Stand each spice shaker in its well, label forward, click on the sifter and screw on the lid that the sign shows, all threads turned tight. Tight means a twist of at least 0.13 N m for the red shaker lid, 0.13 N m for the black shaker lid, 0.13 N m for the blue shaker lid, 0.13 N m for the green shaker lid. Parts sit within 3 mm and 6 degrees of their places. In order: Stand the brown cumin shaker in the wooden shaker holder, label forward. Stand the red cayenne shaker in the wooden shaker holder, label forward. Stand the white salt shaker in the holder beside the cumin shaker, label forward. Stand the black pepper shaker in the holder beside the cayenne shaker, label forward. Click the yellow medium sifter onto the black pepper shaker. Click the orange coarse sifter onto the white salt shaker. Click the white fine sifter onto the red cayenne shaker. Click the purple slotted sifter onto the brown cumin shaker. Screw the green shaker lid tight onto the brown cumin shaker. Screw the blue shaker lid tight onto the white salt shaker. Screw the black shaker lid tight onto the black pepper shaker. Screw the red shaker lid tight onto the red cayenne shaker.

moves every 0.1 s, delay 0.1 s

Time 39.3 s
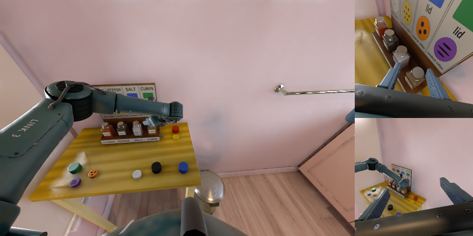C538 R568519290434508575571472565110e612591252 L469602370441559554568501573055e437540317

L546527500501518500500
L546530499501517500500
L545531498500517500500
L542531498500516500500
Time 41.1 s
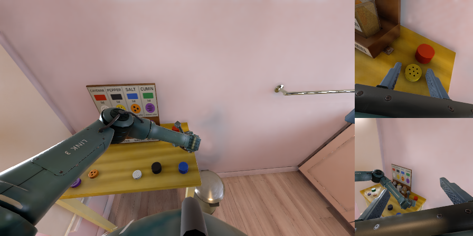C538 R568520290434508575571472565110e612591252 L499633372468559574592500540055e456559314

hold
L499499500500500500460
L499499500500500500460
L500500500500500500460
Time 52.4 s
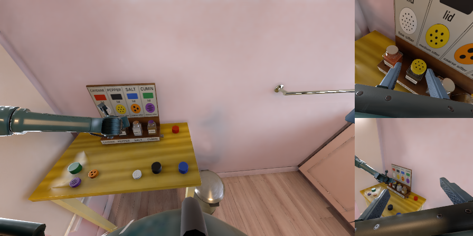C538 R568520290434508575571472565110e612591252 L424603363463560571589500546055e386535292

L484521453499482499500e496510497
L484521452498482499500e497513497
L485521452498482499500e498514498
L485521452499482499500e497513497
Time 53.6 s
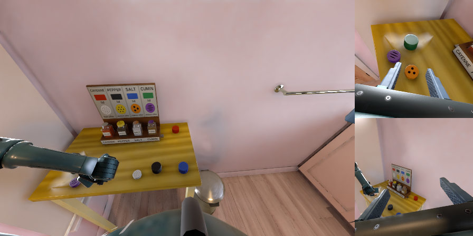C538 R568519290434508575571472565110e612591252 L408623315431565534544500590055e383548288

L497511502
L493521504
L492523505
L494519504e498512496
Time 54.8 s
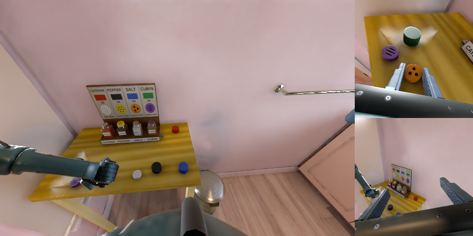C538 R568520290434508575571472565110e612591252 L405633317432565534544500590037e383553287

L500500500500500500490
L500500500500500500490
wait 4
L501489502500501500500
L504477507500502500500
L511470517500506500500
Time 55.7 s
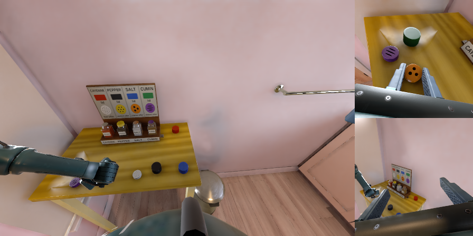C538 R568520290434508575571472565110e612591252 L405631317432565534545500589036e382552286

L518469527500509501500
L523470534500511500500
L525471537500513500500e509484513
L526472538500514500500e510482514
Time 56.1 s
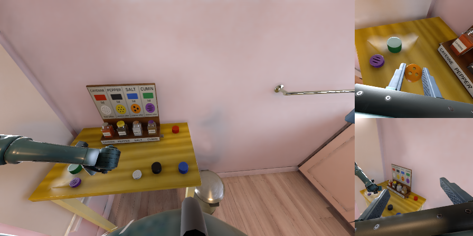C538 R568520290434508575571472565110e612591252 L412619328436565542555500583036e383547288

L526474539501514500500
L527476540501514500500
L528478541500514500500
L529481542500515500500
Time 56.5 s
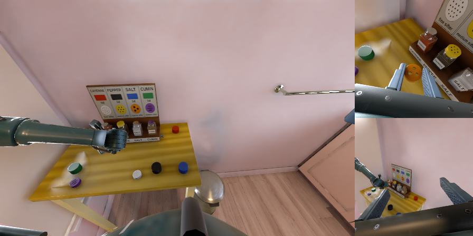C538 R568520290434508575571472565110e612591252 L423608344446565554571500570036e388541294

L529484542500515499500e515489513
L530489543500516499500e517490514
L530494541500515500500
L525500534501513500500
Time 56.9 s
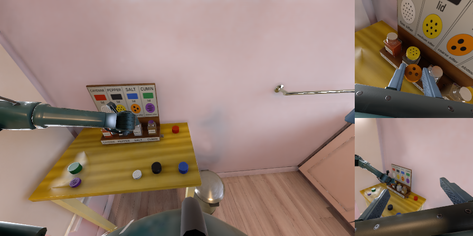C538 R568520290434508575571472565110e612591252 L438601364461565565586501551036e397536302

L519505526501510500500
L510505514500506499500
L504502505
L500500500500500500500
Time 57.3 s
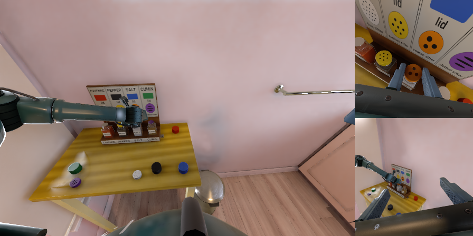C538 R568520290434508575571472565110e612591252 L445602374469565570592500540036e400537304

hold
hold
L500504500
L500507499
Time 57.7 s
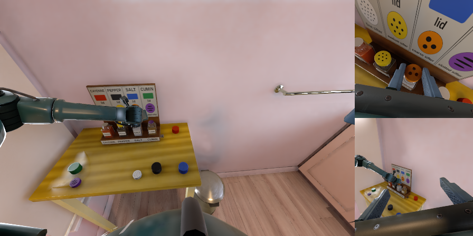C538 R568520290434508575571472565110e612591252 L445602374469565570592500540036e400537304

L499509500
L500511500
L500513500499500499500
L500513500498500499500
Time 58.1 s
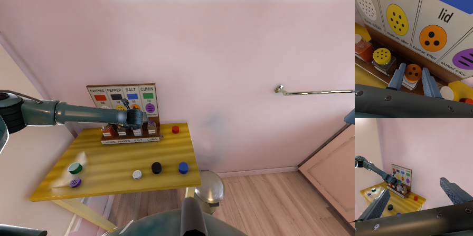C538 R568520290434508575571472565110e612591252 L445606374469565570592500540036e400539304

L500515499497500499500e503503502
L500518499e503503502
L500519499496500498500
hold
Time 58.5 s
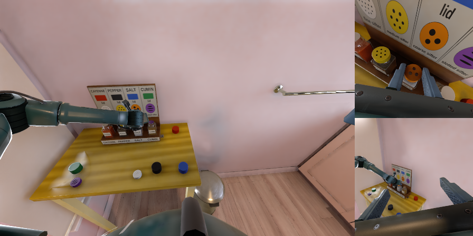C537 R568520290434507575571472565110e612591253 L445606375469564570591500540036e401540306

hold
L500511499497501499500
L500504499499501500500
L500498499
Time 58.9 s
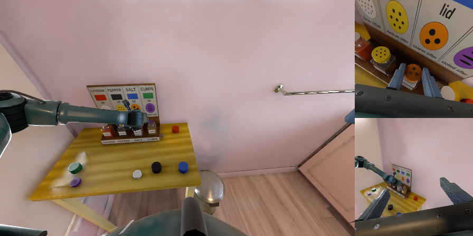C537 R568520290434508575571472565110e612591252 L445606374469564570592500540036e401539305

L500494499
L499493500
hold
L500499500
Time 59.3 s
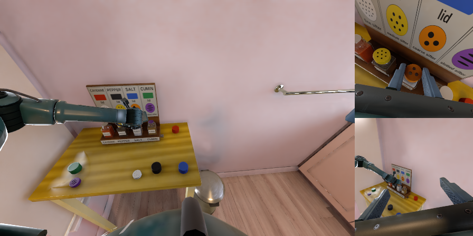C538 R568519290434508575571472565110e612591252 L445604374470565570592500540036e400538304

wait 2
L500504500
L500507500500500500519
L500506500
hold
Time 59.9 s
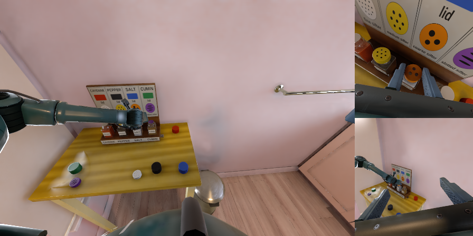C538 R568520290434508575571472565110e612591252 L445606374470565570592500540046e400539304

hold
hold
hold
L503491494
L505485486
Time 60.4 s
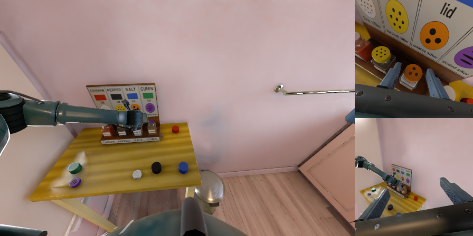C538 R568520290434508575571472565110e612591252 L445606374470565570592500540055e400539304

L507492477500498500500e499493499
L507506469500497500500
L508515460500496500500
L509520453500496500500
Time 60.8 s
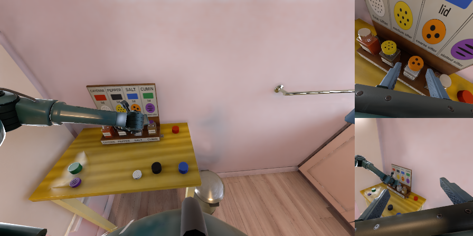C538 R568520290434508575571472565110e612591252 L447604365468565569591500542055e400538304

L510520450500496501500
L511521449500495501500e513516509
L511521450500495500500e516517510
L511521449500496500500
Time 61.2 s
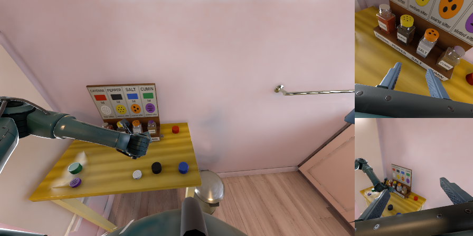C538 R568520290434508575571472565110e612591252 L451612343464565567588500547055e403545306

L510520450500496500500
L509519452500495500500
L508517458500496500500e524526506
L507514468500497500500e528511509
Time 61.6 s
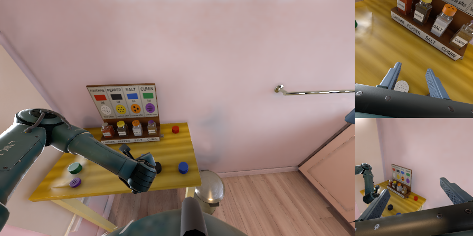C538 R568520290434508575571472565110e612591252 L455621319459565565584499554055e414559310

L504508482e521500508
Le509497504
hold
hold
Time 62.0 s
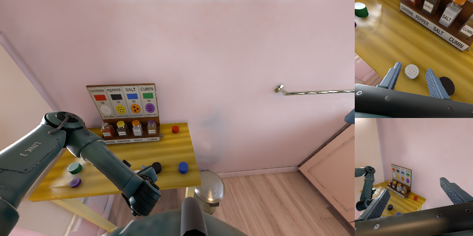C538 R568520290434508575571472565110e612591252 L457624313458565564583499555055e419558312

L498510504
L495520507
L494523508499500501500
L496519506
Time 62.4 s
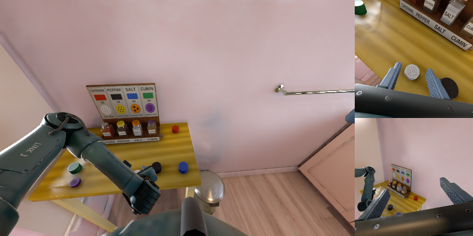C538 R568520290434508575571472565110e612591252 L456628314458565564583499555055e419560311

L498511503
hold
hold
L500500500500500499460
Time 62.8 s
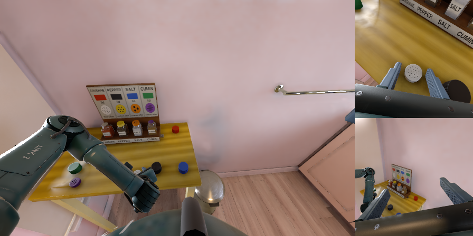C538 R568520290434508575571472565110e612591252 L455633316458565563583501555055e419562311

L500500500500500499460
L500500500500500500460
hold
hold
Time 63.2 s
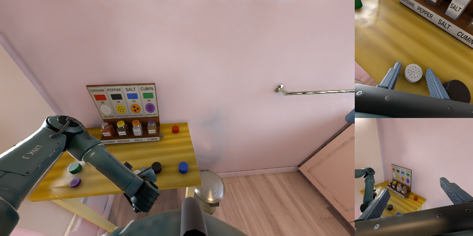C538 R568520290434508575571472565110e612591252 L455633316458565563583500555052e418561311

L500500500500500500460
L500500500500500500461
hold
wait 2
L497488503
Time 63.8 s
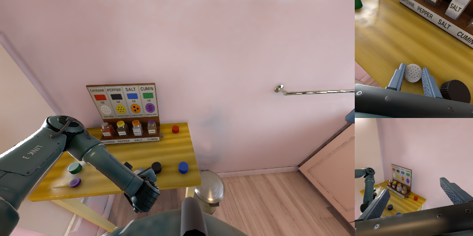C538 R568520290434508575571472565110e612591252 L455633316458565563583500555036e418561311

L493476508
L484469517
L475468526e467462490
L469469532e463459484
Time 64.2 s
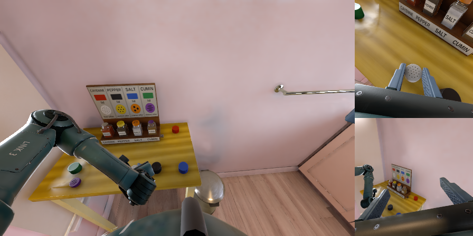C538 R568520290434508575571472565110e612591252 L451625320458565563583500555036e412554310

L467471534
L466473535
L465475536
L464477537
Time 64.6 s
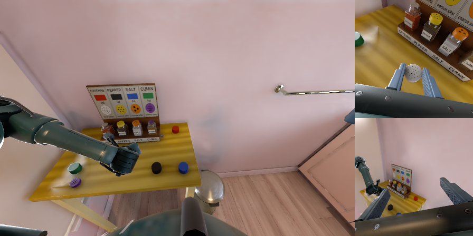C538 R568520290434508575571472565110e612591252 L438612334458565563583500555036e396539301

L465479538e473493472
L464481539e477499474
L462485538e483498479
L461489539e490497486
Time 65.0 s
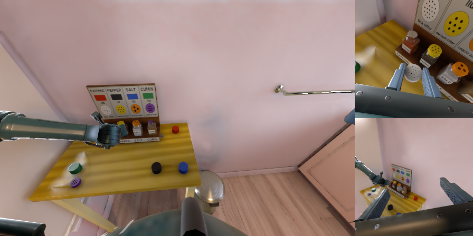C538 R568520290434508575571472565110e612591252 L423604351458565563583501555036e384535289

L463494539
L468501533
L476504525
L487504514
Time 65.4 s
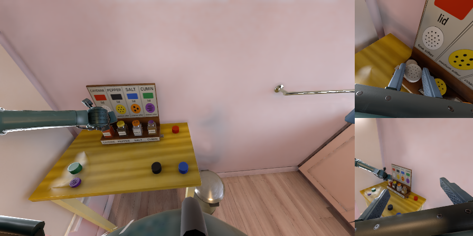C538 R568520290434508575571472565110e612591252 L407601367458565563583501555036e381535285

hold
hold
hold
hold
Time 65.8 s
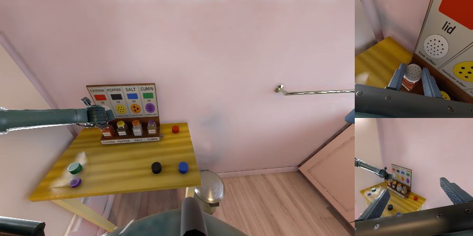C538 R568520290434508575571472565110e612591252 L404602371458565563583501555036e381535286

hold
L500503500
L500506499
L500509500
L500511500
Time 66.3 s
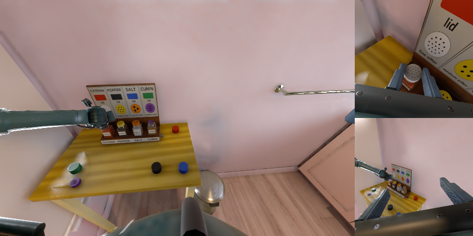C538 R568520290434508575571472565110e612591252 L404604371457565563583501555036e381536286

L500513500499500499500
L500514500498500499500
L500516499497500498500
L500520499496500497500e503502504
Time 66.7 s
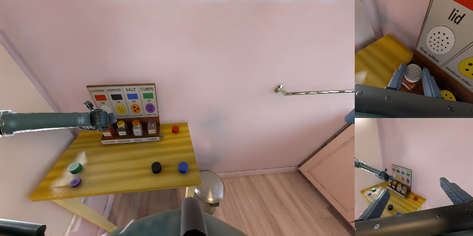C537 R568520290434507575571472565110e611591253 L404606372457565563583500556036e382537288

hold
L500520499
L500519499496501498500
hold
L500517499
L500511499498501499500
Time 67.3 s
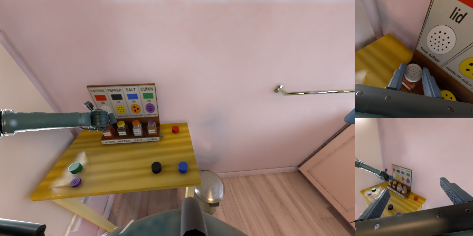C537 R568520290434507575571472565110e611591253 L404607372457565563583500556036e382537289

L500503499499501500500
L500498500
L500494500
L500493500500500500500
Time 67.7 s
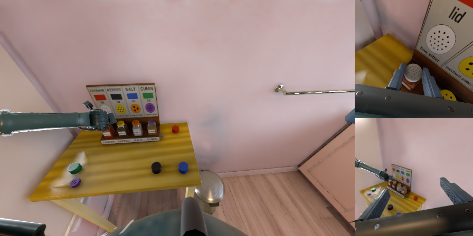C538 R568520290434508575571472565110e612591252 L404606371458565563583501555036e382537287

hold
hold
hold
L500504500
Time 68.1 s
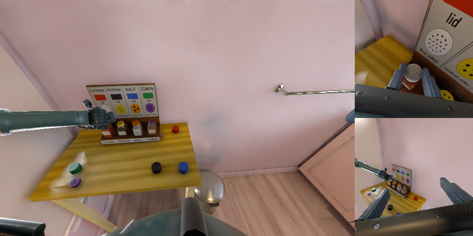C538 R568520290434508575571472565110e612591252 L404605371458565563583501555036e382536286

L500507500500500500519
L500506500
hold
hold
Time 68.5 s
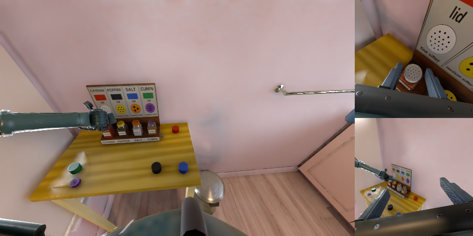C538 R568520290434508575571472565110e612591252 L404607371458565563583501555054e382537287

hold
hold
L503491494
L505484486500499500500
L501490476500495500500e493497490
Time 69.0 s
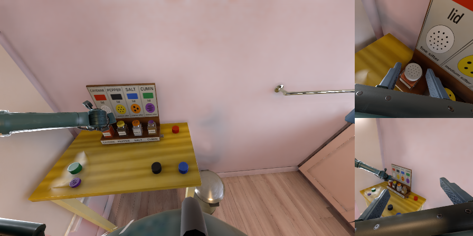C538 R568520290434508575571472565110e612591252 L405604369458565563583501555055e381537286

L496503466500492500500e492501488
L492513456500489500500e489511484
L491516449500487500500
L490516445500487501500
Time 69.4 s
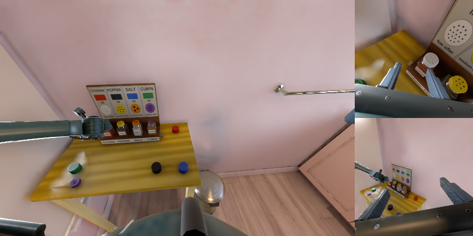C538 R568520290434508575571472565110e612591252 L403606353450565557575500566055e377538280

L490517445500487501500
L490519445500486500500
L490520447500486500500
L490522447500487500500
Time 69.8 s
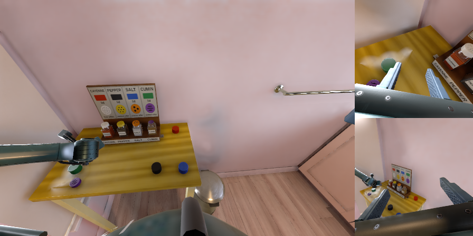C538 R568520290434508575571472565110e612591252 L398613329440565546561500579055e373543273

L491522449500487500500
L492521456499489500500
L494517467499492500500
L497510482
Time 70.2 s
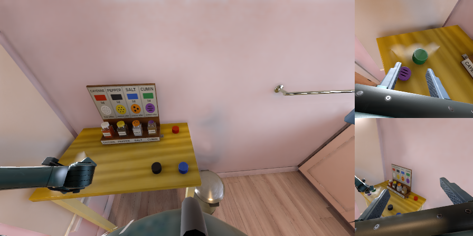C538 R568520290434508575571472565110e612591252 L395622309433565535547500589055e371547268

L499504494500498500500
hold
hold
L496511502
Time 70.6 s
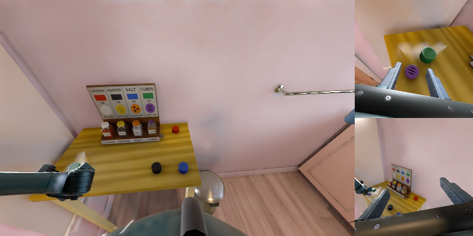C538 R568520290434508575571472565110e612591252 L394624306432565533544500590055e371548268

L493521504e503509504
L492523504e502509503
L493518503e503509502
L496510502
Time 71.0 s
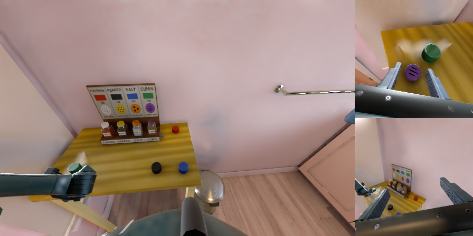C538 R568520290434508575571472565110e612591252 L391631307431565533544500590055e372551269

hold
hold
L500500500500500500460
L500501500500500500460
L500500500500500500460
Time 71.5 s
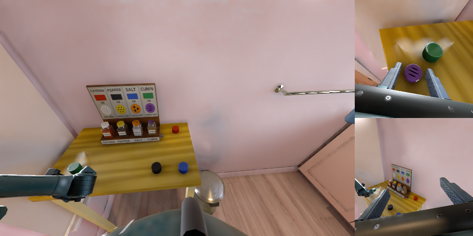C538 R568520290434508575571472565110e612591252 L391633308432565533544500590045e372552269

L500500500500500500460
L500500500500500500463
hold
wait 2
L503489502500502500500
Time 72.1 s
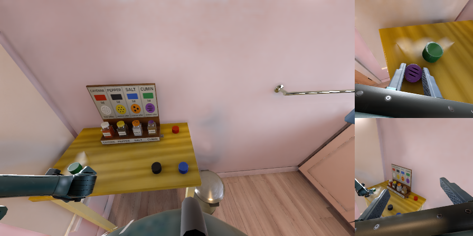C538 R568520290434508575571472565110e612591252 L391633308432565533544500590036e372552269

L507478507500503500500
L517473517500507500500
L527473527500511501500
L534474533500514501500
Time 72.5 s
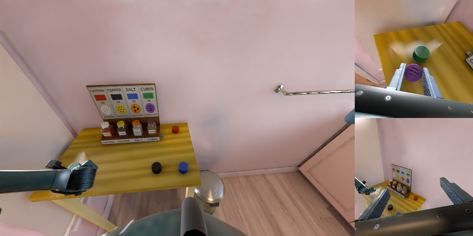C538 R568520290434508575571472565110e612591252 L397623315435565540553500585036e372550270

L537476535500515500500e510495524
L538477536500515500500e512494526
L538479536500516500500e513493525
L538480537500516500500e514494524
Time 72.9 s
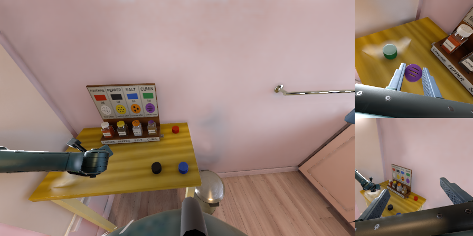C538 R568520290434508575571472565110e612591252 L412614328444565552569501573036e376548278

L539481537500516499500e515493523
L540483537500516499500e516492523
L540484537500516500500e517491523
L541486537501517500500e519492522
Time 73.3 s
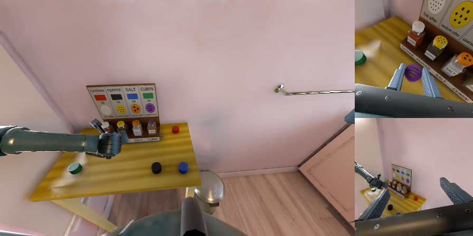C538 R568520290434508575571472565110e612591252 L429606343458565563584501554036e383545288

L541487537500517499500
L541489537500517499500
L542492537500517499500
L542496537500517500500
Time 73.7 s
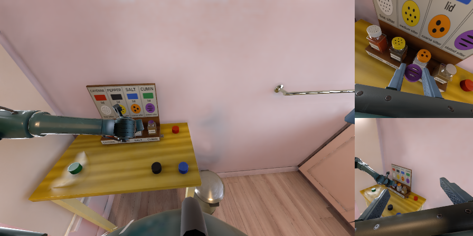C538 R568520290434508575571472565110e612591252 L449601361478565572596500529036e394542299

L541499536500517500500e522498517
L535503530501514500500e520499515
L527504523501511499500e516501511
L514504512500506499500
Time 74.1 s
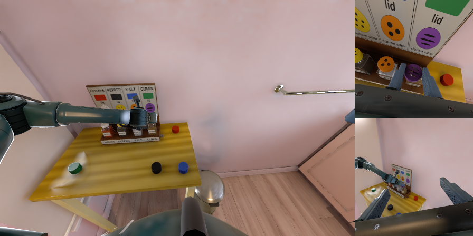C538 R568520290434508575571472565110e612591252 L463601373492565576599501510036e401541305

L504502504
hold
hold
L499503499
L499507499
